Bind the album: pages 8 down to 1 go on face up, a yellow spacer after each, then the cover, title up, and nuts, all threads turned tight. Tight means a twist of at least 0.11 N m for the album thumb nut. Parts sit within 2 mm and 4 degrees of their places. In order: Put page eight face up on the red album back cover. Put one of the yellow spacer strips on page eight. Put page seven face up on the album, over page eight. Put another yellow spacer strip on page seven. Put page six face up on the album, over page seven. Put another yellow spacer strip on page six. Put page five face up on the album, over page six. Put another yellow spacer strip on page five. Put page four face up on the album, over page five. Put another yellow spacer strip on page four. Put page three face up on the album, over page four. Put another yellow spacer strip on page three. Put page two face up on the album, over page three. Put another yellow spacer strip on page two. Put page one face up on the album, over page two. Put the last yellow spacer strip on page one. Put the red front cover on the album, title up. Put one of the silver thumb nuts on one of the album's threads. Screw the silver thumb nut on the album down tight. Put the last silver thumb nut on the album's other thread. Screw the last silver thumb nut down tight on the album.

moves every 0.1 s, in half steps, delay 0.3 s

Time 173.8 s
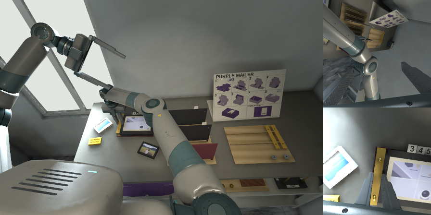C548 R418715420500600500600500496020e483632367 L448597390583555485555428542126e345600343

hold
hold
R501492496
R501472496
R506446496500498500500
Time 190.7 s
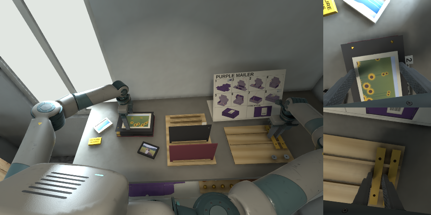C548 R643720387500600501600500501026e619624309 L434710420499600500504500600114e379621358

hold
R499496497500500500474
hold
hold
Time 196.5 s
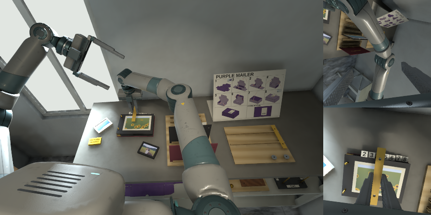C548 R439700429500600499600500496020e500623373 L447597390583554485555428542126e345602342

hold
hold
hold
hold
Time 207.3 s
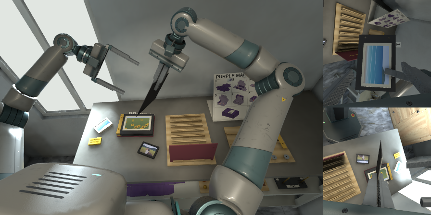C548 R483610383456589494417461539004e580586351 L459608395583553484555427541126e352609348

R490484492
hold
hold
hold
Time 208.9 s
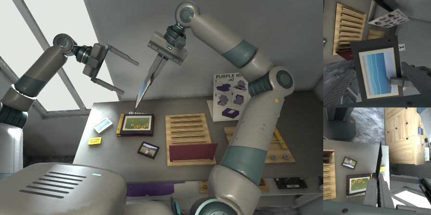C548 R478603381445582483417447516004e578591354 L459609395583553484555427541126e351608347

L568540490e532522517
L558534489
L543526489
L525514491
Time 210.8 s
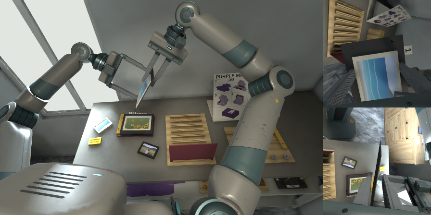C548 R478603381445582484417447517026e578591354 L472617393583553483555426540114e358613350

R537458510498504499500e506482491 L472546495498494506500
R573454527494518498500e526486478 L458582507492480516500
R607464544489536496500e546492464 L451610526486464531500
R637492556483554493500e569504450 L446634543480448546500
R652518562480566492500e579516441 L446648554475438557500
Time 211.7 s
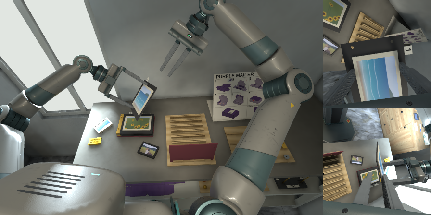C548 R498598389444582491422451540026e588589346 L463639398573568496556443560114e351612347

R650588540472596489500 L432654557474428567500e604482541
R648596533473594487500 L432650553474430565500e624498546
R647600526473592487500 L439640545477438558500e623518542
R645604519472590489500 L449628536481448548500e613536534
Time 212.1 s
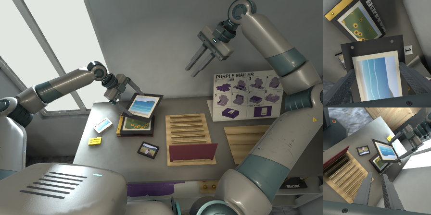C548 R523608398447585506450463578026e601594335 L454664408544590506543473586114e358606350

R641606513474588490500 L463616524487462533500e590552527
R640608506474586490500 L475602514491476522500e570554519
R639610501477584489500 L485590505
R640612495477582489500 L491574501500494506500
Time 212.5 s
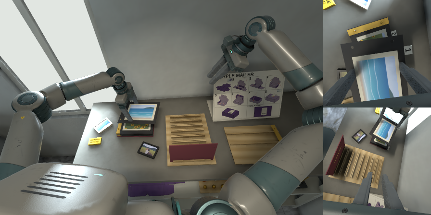C548 R547624403458589516494479598026e610600324 L445687417511599503515496599114e376606356

R639612490477580489500 L495550496
R639612486477578489500 L497526497
R640612482478576489500
R639612480478576489500
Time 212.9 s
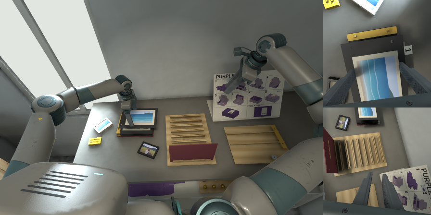C548 R569642404471594520538492592026e616606315 L442703419501600500505500600114e384614358

R639612475478574491500
R638610473478572491500
R638608471480568490500
R638606466482564491500e501514496 Le507504503
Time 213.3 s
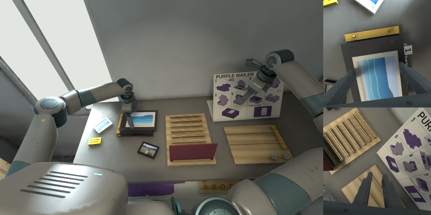C548 R591660402484597517572500569026e620611308 L441706419500600500504500600114e384616359

R639604464484556492500
R639600462486550492500
R640600461488540493500
R638598460490534494500
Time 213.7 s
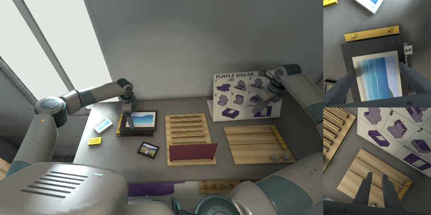C548 R616680397494599509594503533026e621615305 L442706419500600500504500600114e384616359

R633598462491528494500
R620596463493524495500
R588590474497518497500
R552580484
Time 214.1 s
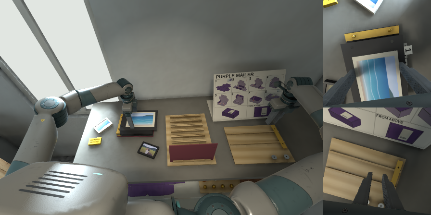C548 R635694392497600503599502513026e621617306 L442706419500600500504500600114e384616359

R523554492
hold
R499508497501500498500
hold
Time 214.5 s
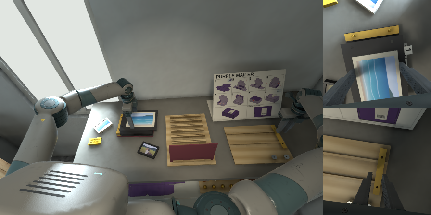C548 R651709388499600500600501501026e619622311 L442706419500600500504500600114e384616359

hold
L499498497
R499496497
hold
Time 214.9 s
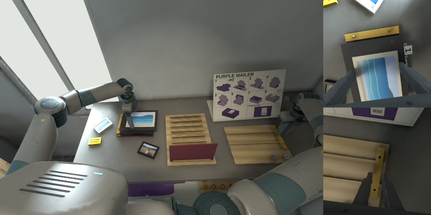C548 R652713387499600500600501501026e618623311 L442706419500600500504500600114e384616359

R499502497 L488500497
R498512499501500498500e493500519 L466504499
R497522501e490508520 L454508501
R497524501e489508522 L457510500499500502500
R496522499 L470510499
R499522497 L484510498
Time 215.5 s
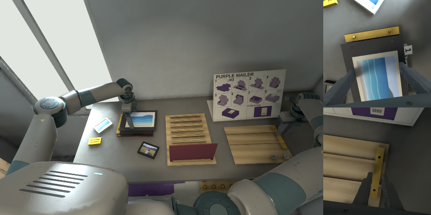C548 R652714387499600500600501501026e618623312 L440706419500600500504500600114e383616358

R500518496 L493512497
L497512497
R496502499 L499518497
L499526497
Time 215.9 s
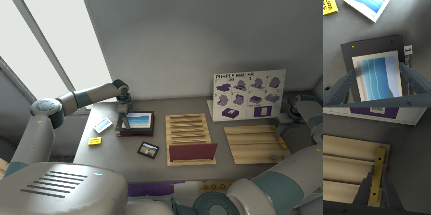C548 R652718388500600500600500501026e617624313 L435708419499600500504500600114e380618358

L499526497
hold
hold
L497500497
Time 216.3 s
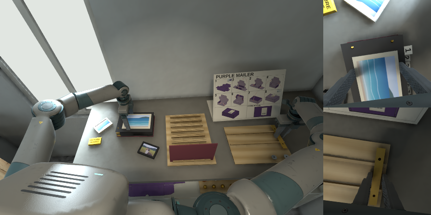C548 R652720388500600501600500501026e617625314 L435712419499600500504500600114e381621358

R497496497500500500474
hold
L499498497
hold
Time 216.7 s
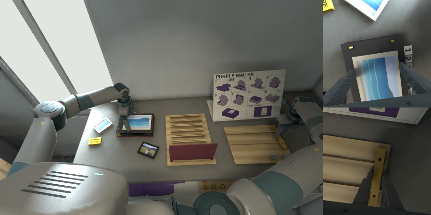C548 R652720388500600500600500501026e617625314 L435714419499600500504500600114e380621358

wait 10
R497494497
hold
hold
hold
hold
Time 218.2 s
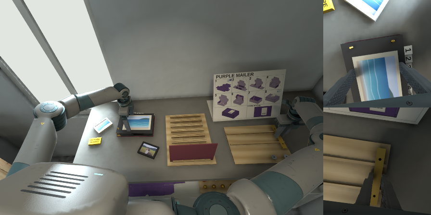C548 R652720388500600500600500501020e617625314 L435714419499600500504500600114e381621358

L499498497501500498510
L499498497501500498509
hold
hold
hold
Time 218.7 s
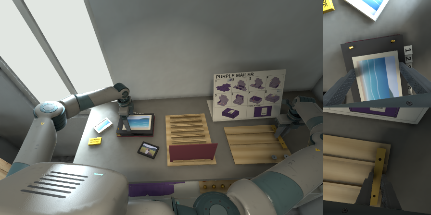C548 R652720388500600500600500501020e617625314 L435714419499600500504500600116e381621358

hold
R499470497 L499470497
R493442497 L498442493500500500494e497464501
R468422500 L497410475500498494500
R432418503500502500500 L499396448501498487481
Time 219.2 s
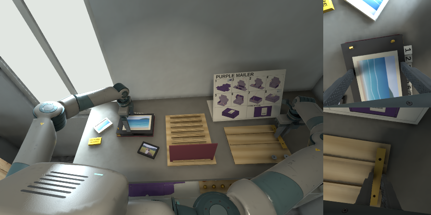C548 R652719388500600500600500501020e617625314 L435714419500600500504500600123e380621358

R390428511 L499396409500496478500e397436466
R357442519 L502400380499496470487e376444454
R336456524500502500500 L502404359497496464500e363454439
R326466526 L505404350496496462487e364468431
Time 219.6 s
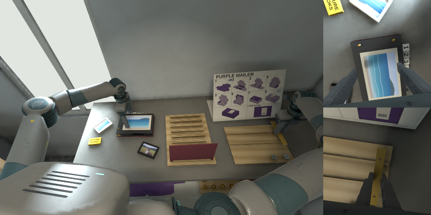C548 R646709389500600501600500500020e619621310 L435701415503600500503500600104e375614357

R324470527499502502500 L505404345496496460500e368478425
R324474527 L505404345496496460488e375484419
R324476527499502502500 L504404347496496460500e380486412
R324480527e469492567 L505408351496496462494
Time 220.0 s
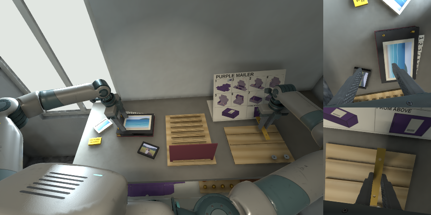C548 R618702394501600501600499499020e619618309 L435685392524597500501500600078e349604345

R324482527e460490574 L503422372496496466500
R324482527e453490582 L503438400496496473500
R324486527e444492588 L502460436
R323488529e439496590
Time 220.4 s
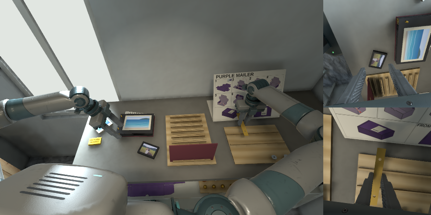C548 R591699399501600500600499498020e615617318 L436670369543590500498500600060e331601332

R323490529499502502500e428494596
R323490529e421498598
R323492529e408496602
R323492529e404496597
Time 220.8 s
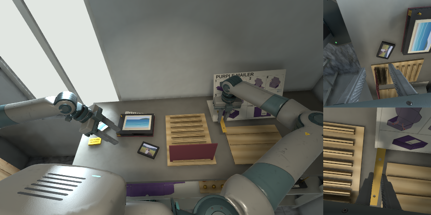C548 R567697403501600500600499498020e609616328 L436666362549587500497502600060e326601327

R323494529
R323496529
R323498529
R323500529502502501500e370504584
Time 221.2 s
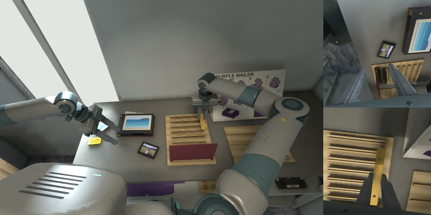C548 R536696409501600500600499497020e592615347 L436665361549587499497502600060e325601327

R323502529e358504582
R323504529e356506572
R323506529e347510567
R323508529e340512557
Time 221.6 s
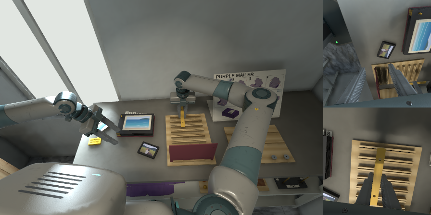C548 R509696415501600500600499497020e573616361 L436666362549587499497503600060e325601327

R325510530
R325512530
R327516531
R327518531
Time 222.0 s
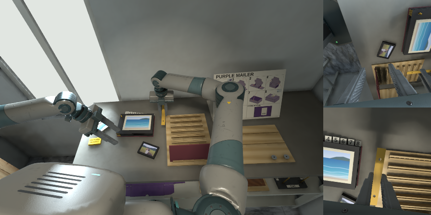C548 R485698419501600499600499496020e555616369 L436666361549587499497502600060e325601327

R329520530e304530502
R336520530e299530487
R359518524e318526476
R392514518e346522472
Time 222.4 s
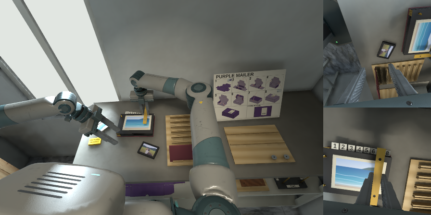C548 R457700425501600499600499496020e528620374 L436665361549587499497502600060e325601327

R434506510 L503498497
hold
R493500502502502501500
hold
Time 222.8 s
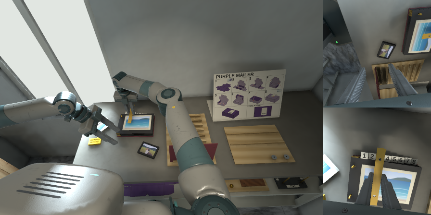C548 R435703429501600499600499497020e499624372 L435665361549587499497502600060e325602327

hold
hold
hold
hold
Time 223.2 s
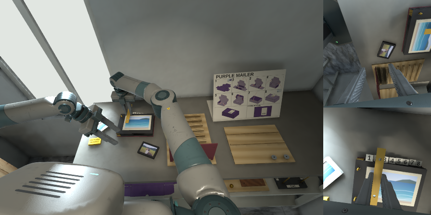C548 R433704430500600500600500496020e493624371 L436666361549587499497503600060e325601327

R506498496
R508498497 L507498498
R508498497
hold
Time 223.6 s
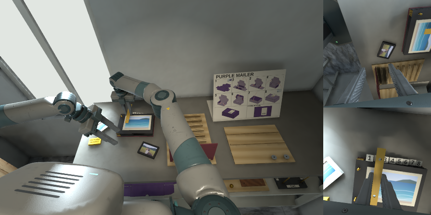C548 R433704430501600500600499496020e493624371 L436666361549587499497502600060e325601327

R505498498
hold
hold
R483504483
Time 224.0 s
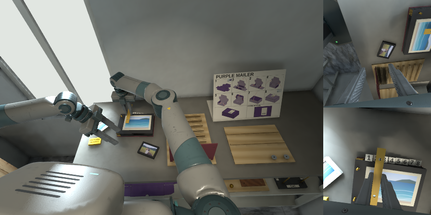C548 R433704430501600500600499496020e494624371 L436666361549587499497503600060e326601327

R463508468
R442514456
R434516450499498502500
R435516451
R444516456
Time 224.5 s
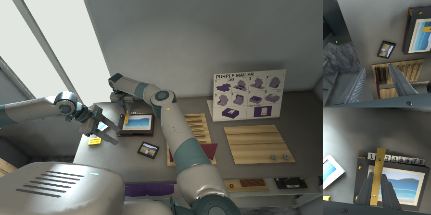C548 R429705427501600500600499496020e492625370 L436666361549587499497503600060e326601327

R463514468
R481512482
R493512491
R500512496
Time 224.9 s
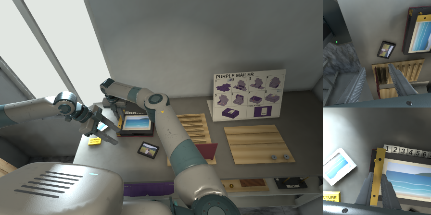C548 R420708421500600500600500496020e487627369 L436666361549587499497502600060e326601327

R501516496
R503518497
R503516497
hold
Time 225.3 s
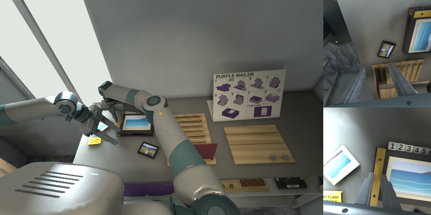C548 R418711420500600500600500496020e485629368 L436666361549587499497502600060e326601327

R503502497
hold
hold
R503498497502500501510
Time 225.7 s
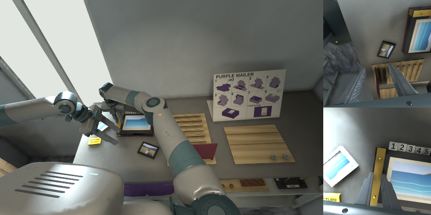C548 R418713420500600500600500496020e484631367 L436666361549587499497502600060e326601327

R503498497502500501506
hold
R503496497500500500500
R503488497
R503474497
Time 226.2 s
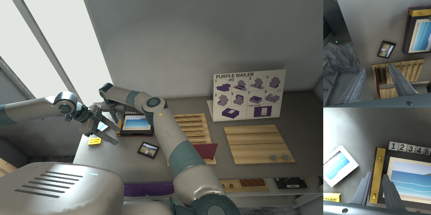C548 R418713420500600500600500497026e485631368 L436666361549587499497502600060e326601327

R503454497
R503438497e500462504
R503430497
R503436499
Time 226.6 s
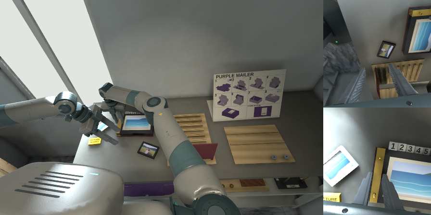C548 R418712420500600500600500497026e485630368 L436666361549587499497503600060e326601327

R501452496
R501472496
hold
hold
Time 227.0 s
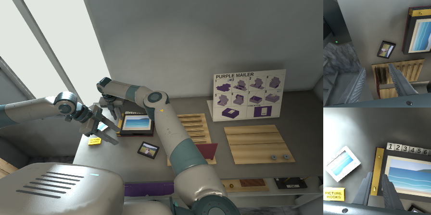C548 R418702420500600500600500496026e486624369 L436666361549587499497502600060e326601327

hold
hold
R503478493502488505500 L518500498507506503500
R501454486505476510500 L539502498516512508500
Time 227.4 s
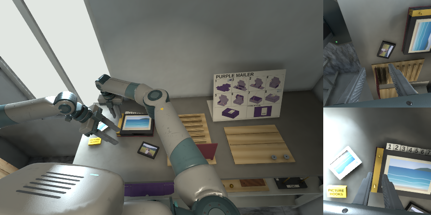C548 R418699420500600500600500496026e487622369 L436666361549587499497502600060e326601327

R502418479508456518500 L572504498530522516500
R503390471509438525500e592446523 L601504499539528522500
R506366464512422530500 L626500498541528521500
R509356456514412536500 L640496493535522516500
R513356451516408536500 L648490490519508507500e643464580
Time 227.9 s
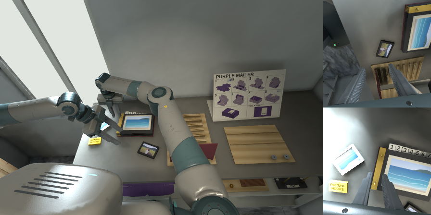C548 R417694418496600502600504507026e493619371 L440666361547588503502496600060e330600331

R517362451517406539500 L652486485499494497482e640478570
R526376450517406539500 L647480481476480490500
R536392452517406539500 L640480478461472485479
R548410454517406539500 L620500479458472486500
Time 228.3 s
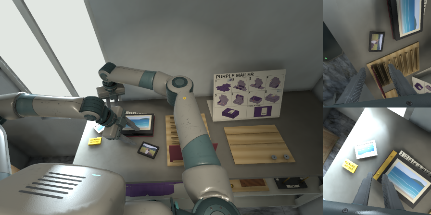C548 R418670412475597503581520555026e515609374 L463666361539591515516478596057e357591347

R561428455517406539500 L598524481464478488500
R573450458517406539500e591552493 L570544487
R586468456517406539500e589560488 L549550491489494496500
R601488456517406539500e586564484 L527538496
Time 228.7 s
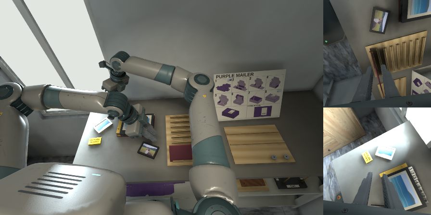C548 R423655405458590496545525586026e528609374 L483664358543590505503493600022e370592352

R613506454519406540507 L513522494
R618518452518410535500 L503506497
R616528451517418533504
R597528455514434525500
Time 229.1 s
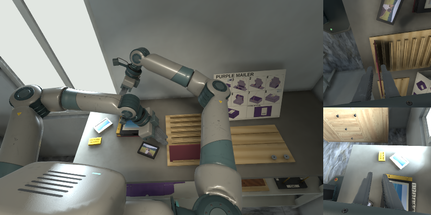C548 R436649399446581479492520598026e543618372 L492671356545589498498503600022e378599356

R574524465510450517500
R546514477506468511500
hold
hold
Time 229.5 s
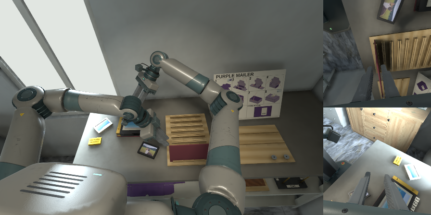C548 R454653392445574461448505585037e555629368 L493672356545589499498503600022e378600356

hold
hold
hold
hold
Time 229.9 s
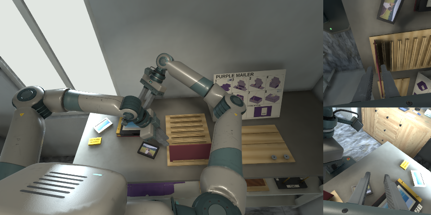C548 R460655389447572456436500577037e558632367 L493672356545589499498503600022e378600356

hold
R494500498 L494498498
R493500497
hold
L497498497
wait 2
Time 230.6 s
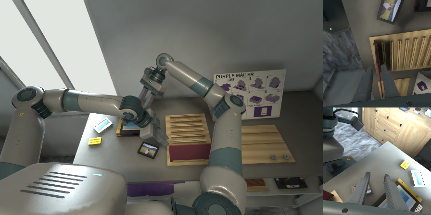C548 R459655389447572456436500577037e557632367 L493672356545589499498503600022e378600356

L509522495e511510504
L519548495
L533574494
L541584495
L541582495500500500500
